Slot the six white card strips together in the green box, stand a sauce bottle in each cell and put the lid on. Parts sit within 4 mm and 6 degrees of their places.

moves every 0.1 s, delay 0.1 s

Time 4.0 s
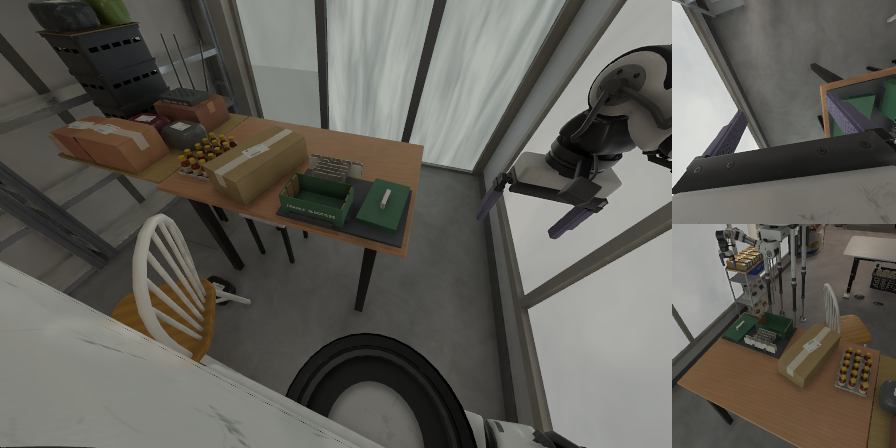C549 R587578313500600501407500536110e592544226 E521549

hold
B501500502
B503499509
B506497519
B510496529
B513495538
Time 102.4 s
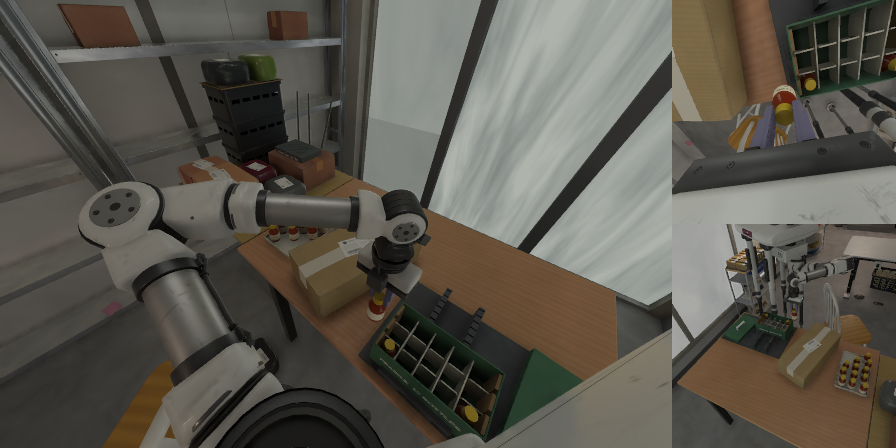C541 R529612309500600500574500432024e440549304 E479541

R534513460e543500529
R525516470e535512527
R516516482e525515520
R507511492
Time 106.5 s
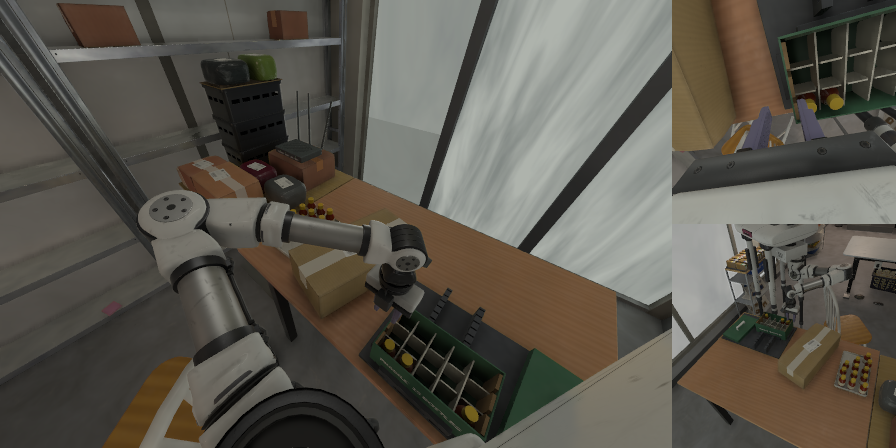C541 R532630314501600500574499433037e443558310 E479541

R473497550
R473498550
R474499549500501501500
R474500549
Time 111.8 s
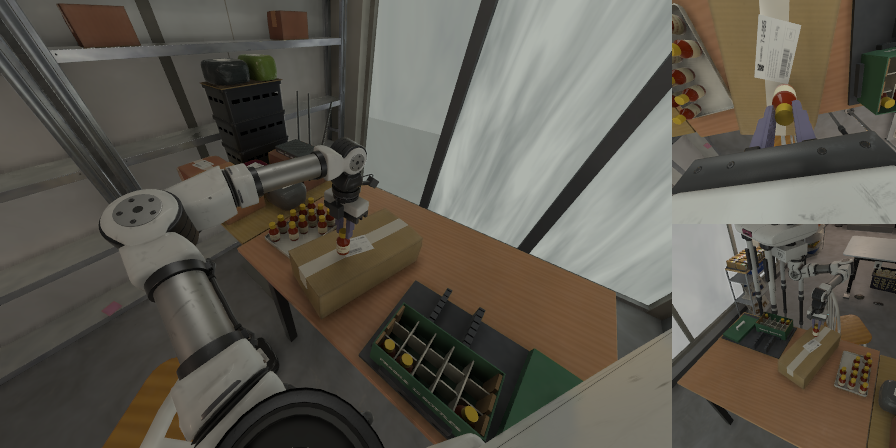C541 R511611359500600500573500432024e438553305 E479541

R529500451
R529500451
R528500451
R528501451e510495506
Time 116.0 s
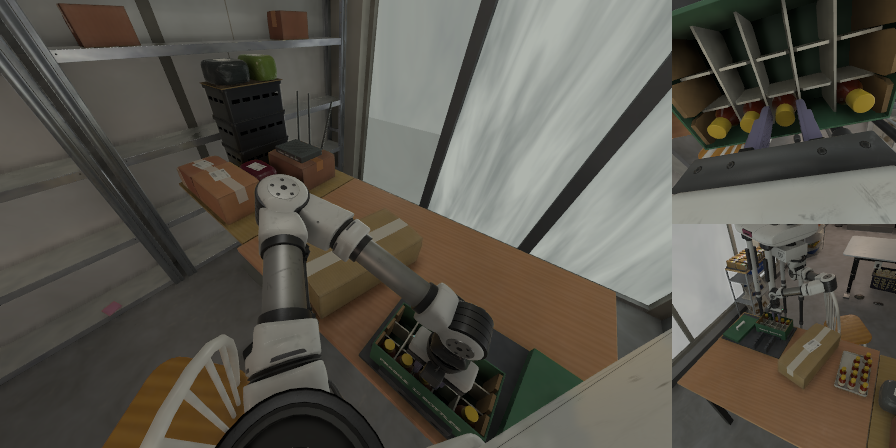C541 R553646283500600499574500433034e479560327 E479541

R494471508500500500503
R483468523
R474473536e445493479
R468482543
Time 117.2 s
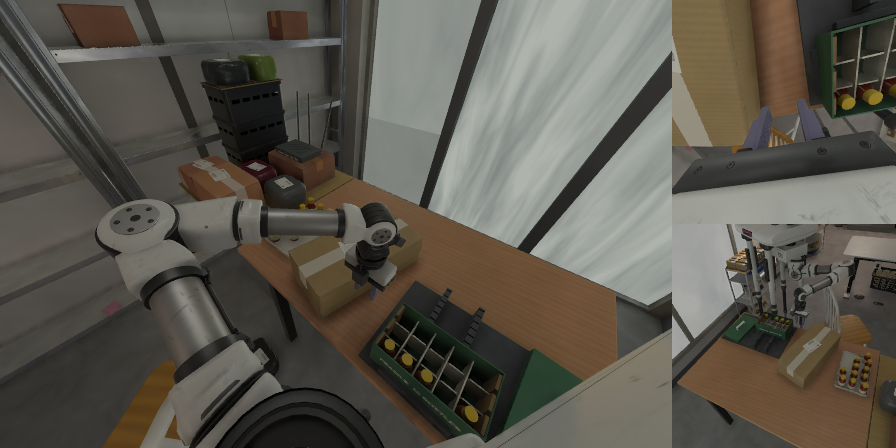C541 R520629328500600499574499433037e436557304 E479541

R465500548
R465500548
R465500548
R466500548e497510500
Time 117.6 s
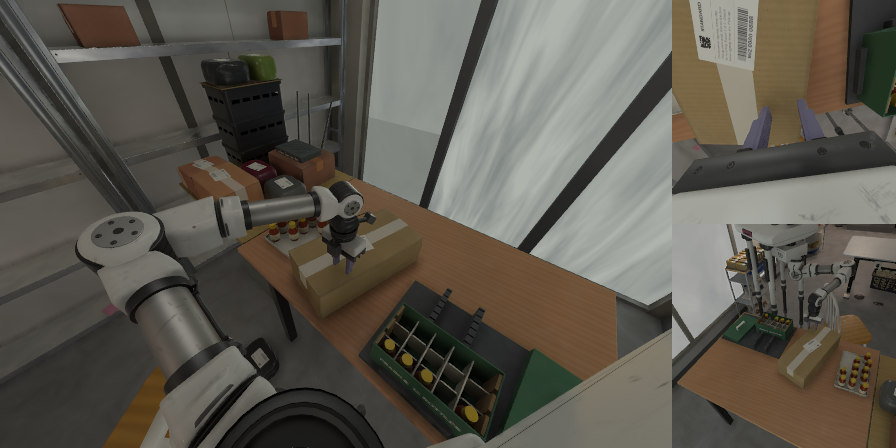C541 R506629348500600499574499433037e431560300 E479541

R465500548
R465500547
R466501547
R467501548
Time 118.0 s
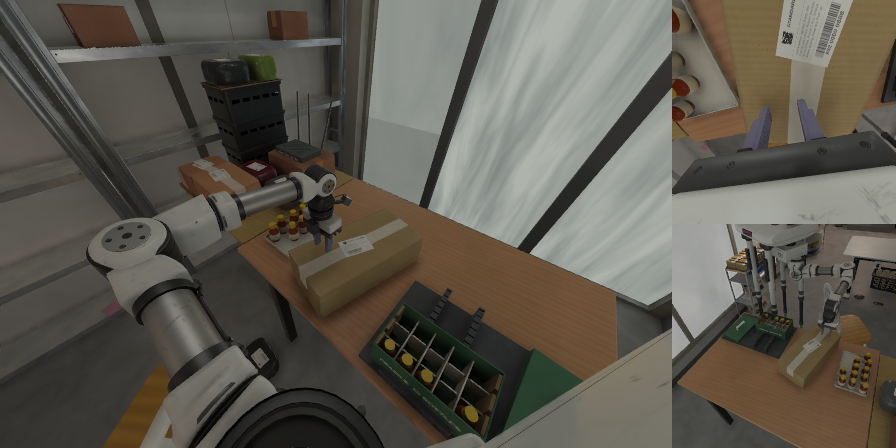C541 R491629368500600499574499433037e431563301 E479541

R466502549
R465503548
R466505548
R467506548501501500500
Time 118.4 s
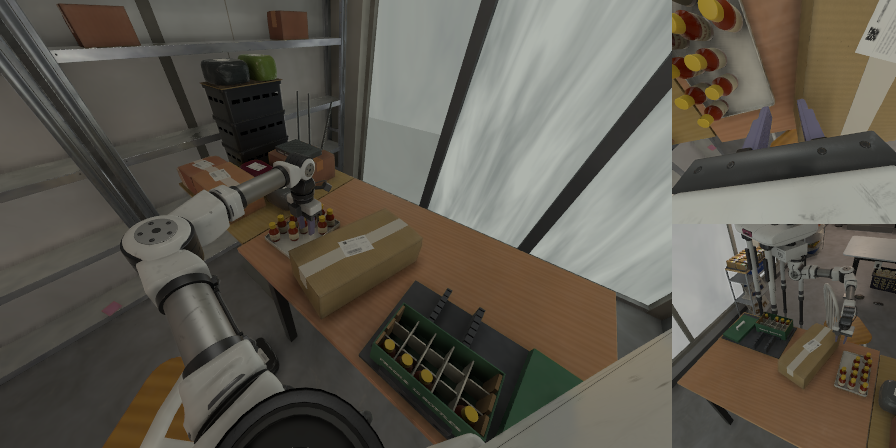C541 R477630387500600499574499433037e436566306 E479541

R467508548
R468512547
R474517539
R483519527
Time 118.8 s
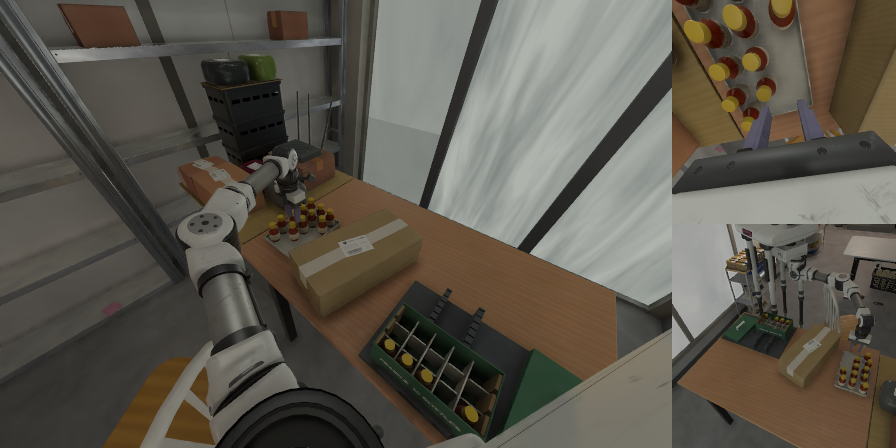C541 R463634406501600499573499432037e447572316 E479541

R491515515
R497508506
R500502502
hold
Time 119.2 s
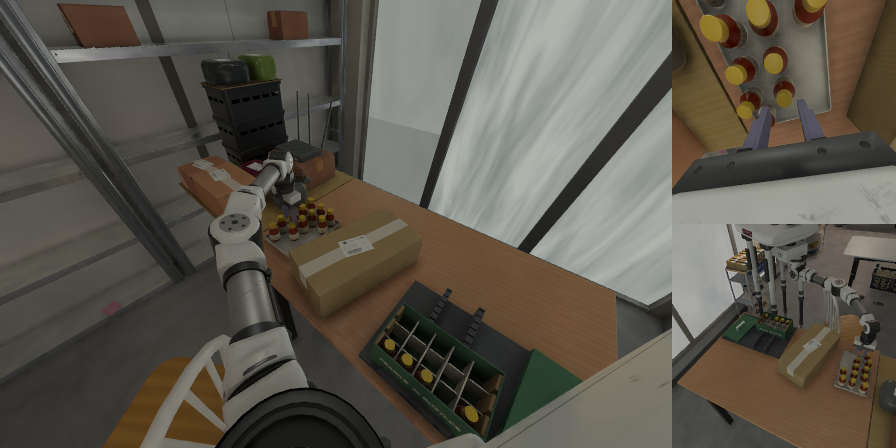C541 R459639412500600500573500432037e456577322 E479541

hold
hold
hold
R500509500
R501518500
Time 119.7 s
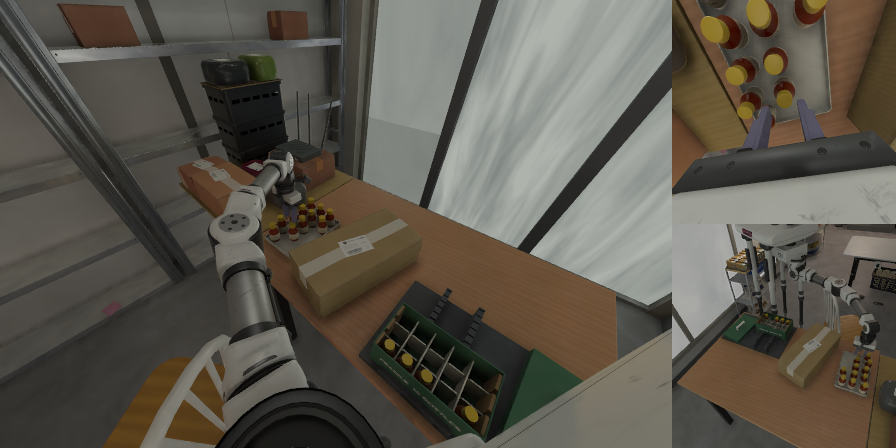C541 R459639412500600500573500432037e456576322 E479541

R501524499
R500522499500500500484
R500514500
R500506500
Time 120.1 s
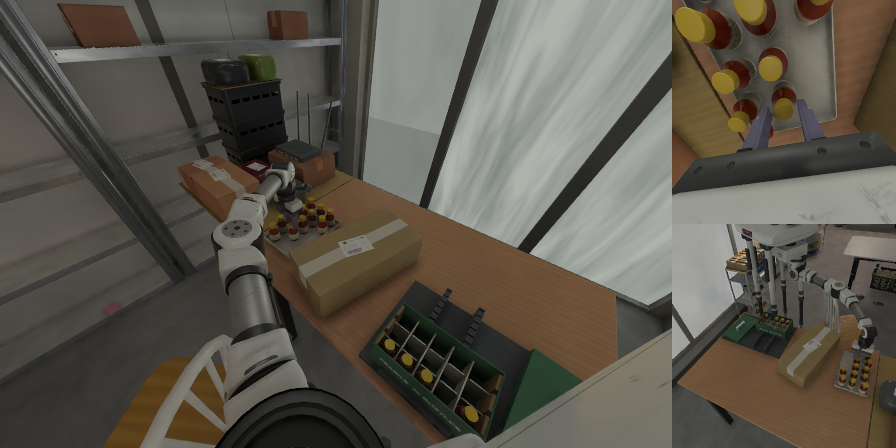C541 R459648411500600500573500432037e456580322 E479541

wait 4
R500500500500500500496
hold
hold
R500478500
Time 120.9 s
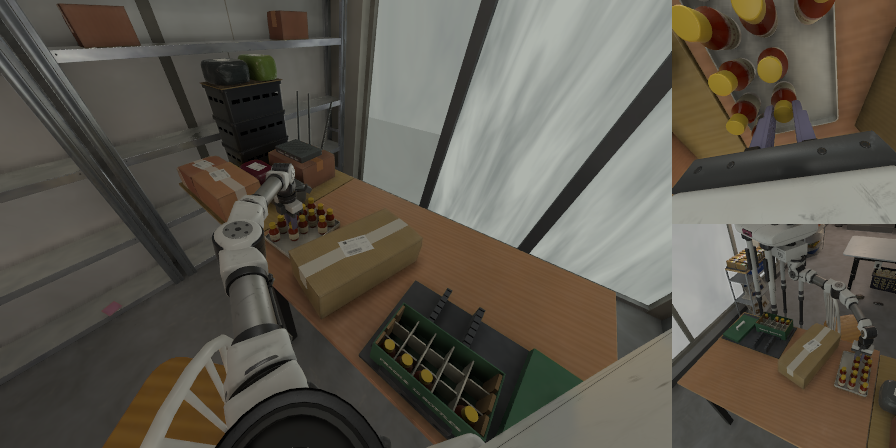C541 R459649412500600500573500432024e456581322 E479541

R501456499
R503442496
R507444490
R514450480
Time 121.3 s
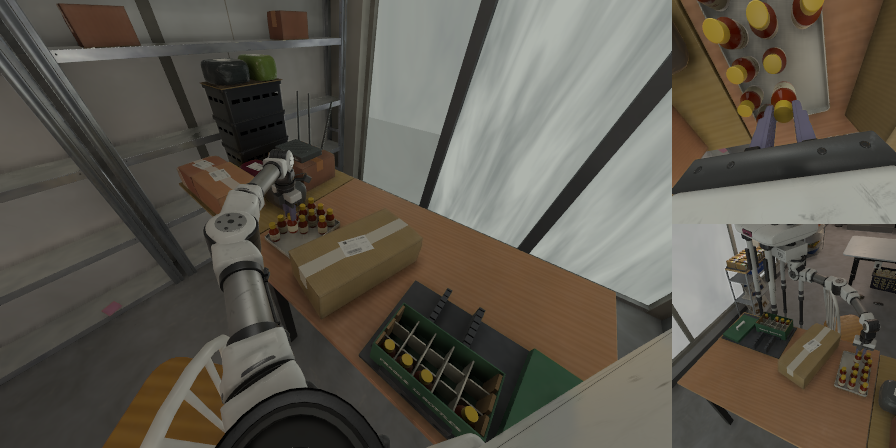C541 R460634411500600500573500432024e455574321 E479541

R522457470
R527467462
R531475458
R534484455
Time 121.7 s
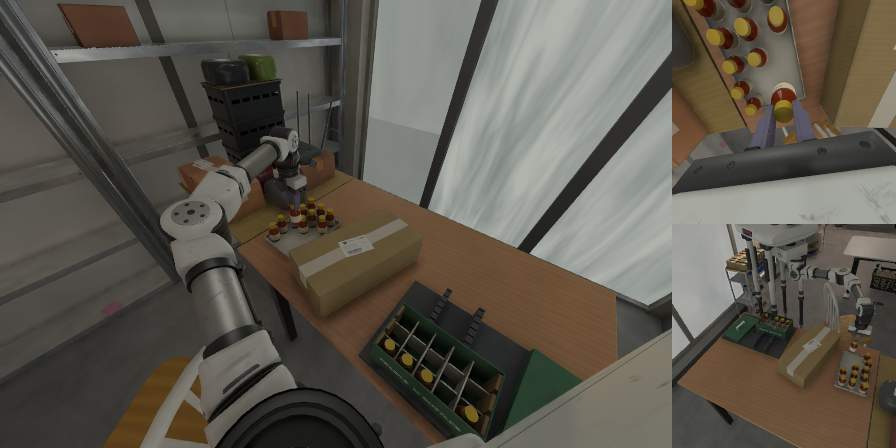C541 R468616400500600501573501432024e445562313 E479541

R535490453
R535495452
R535497453
R536499453
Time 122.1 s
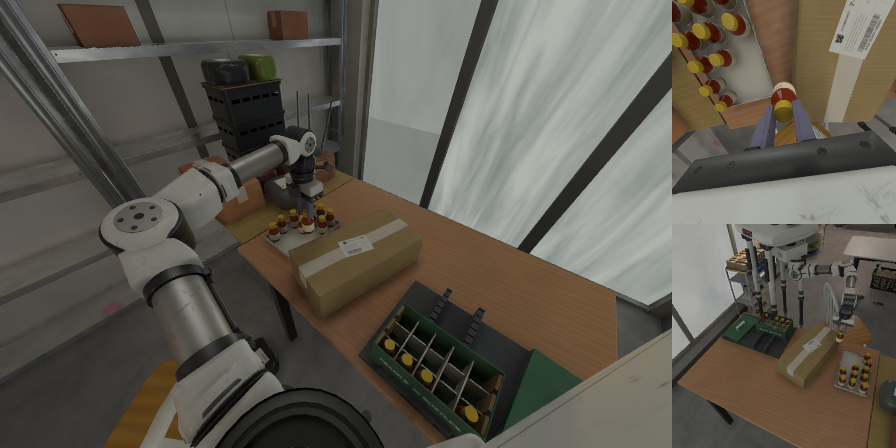C541 R482611381500600501573501432024e436556303 E479541

R536500453
R536500452
R536500453
R536501453499499500500
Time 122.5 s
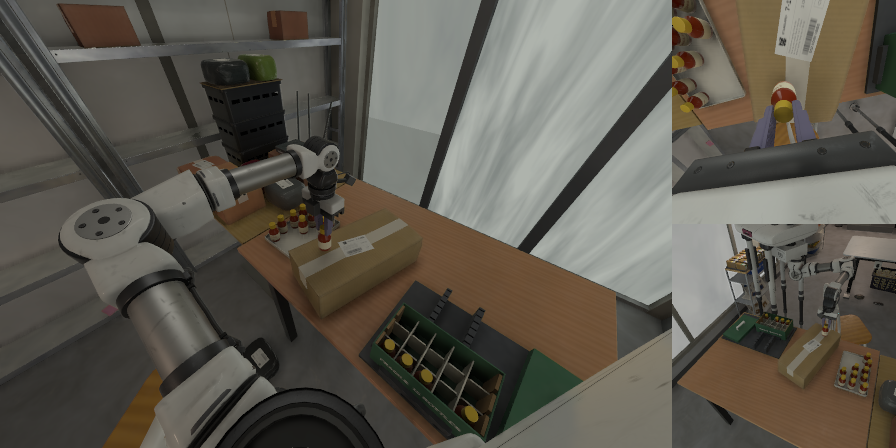C541 R496611362500600500573501432024e432553298 E479541

R536500453
R536500453
R536500453e506495504
R536500453e507506511
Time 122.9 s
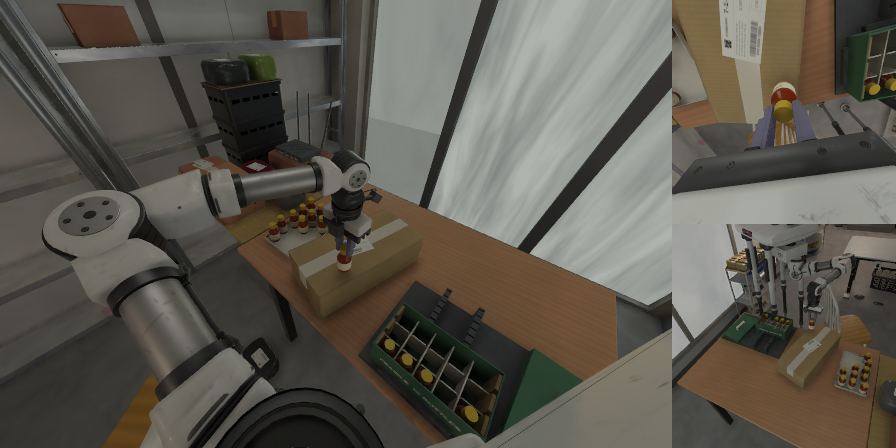C541 R511611342499600500574501433024e433548297 E479541

R535500453e509511516
R535501453e516504518
R536501453
R536501453500500499500e525499521
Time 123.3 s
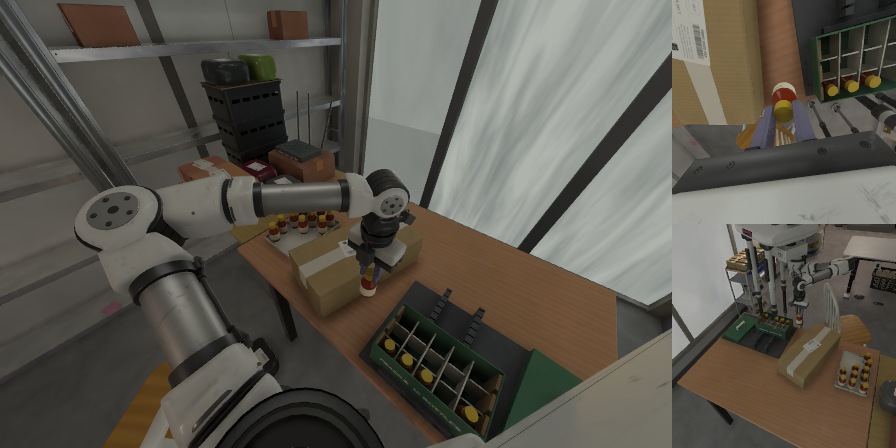C541 R525611323499600500574500433024e438550303 E479541

R535501453e529506526
R535502454e535502527
R535503454e543494525
R535505453e549502528
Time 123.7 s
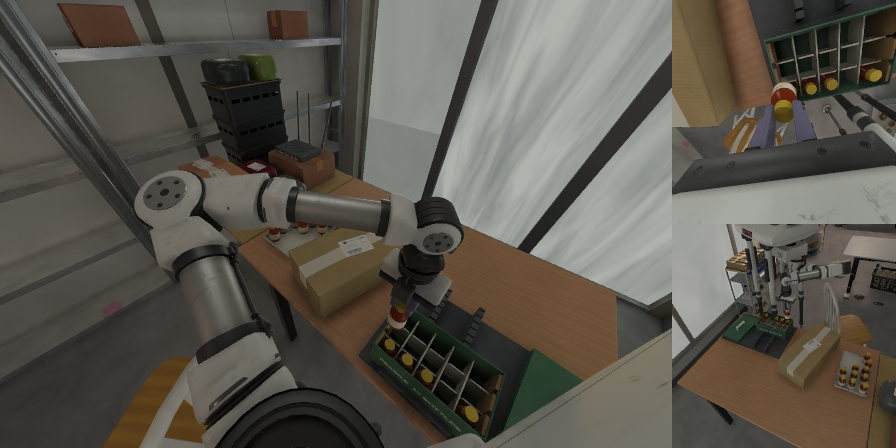C541 R540611303500600500574500433024e450549312 E479541

R534506453e555504527
R534509455
R532513458e560501518
R524516468e549515516
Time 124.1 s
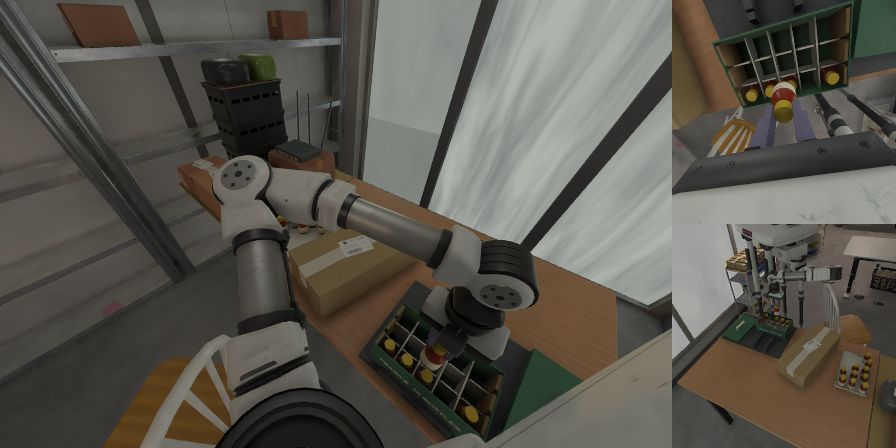C541 R554614284500600500574500433024e473548322 E479541

R514516481e531517511
R506511492
R502504497
hold
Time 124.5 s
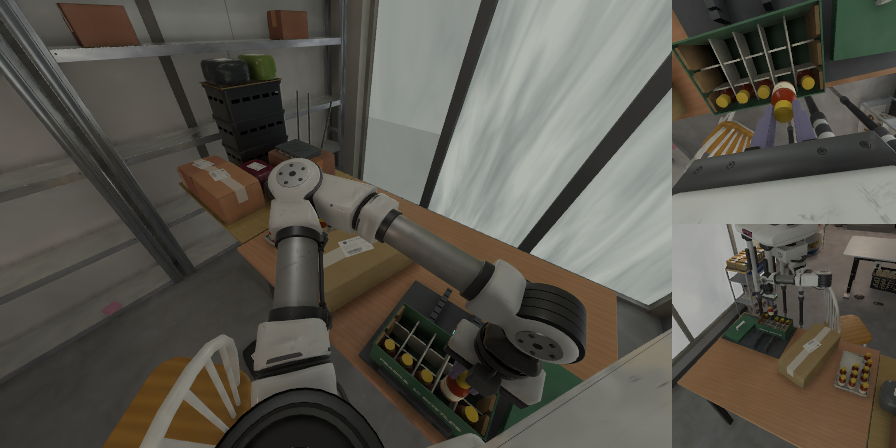C541 R561620275500600500574500433024e488553327 E479541

hold
hold
R499503500
R499507500
R499511500
